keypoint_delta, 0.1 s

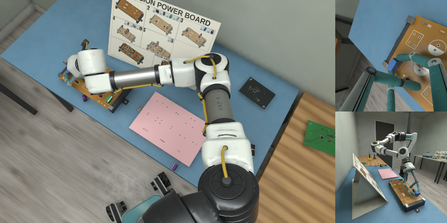R -377 913 509, -56 76 32, 62 64 -45, 51, tips 0 54 154, 17 9 200, -19 11 201. Base. Camera 983, 3 94 34, 100 -3 0

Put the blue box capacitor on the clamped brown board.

R501505500509510493490491507t500500500i495499499m505499499 B500500500
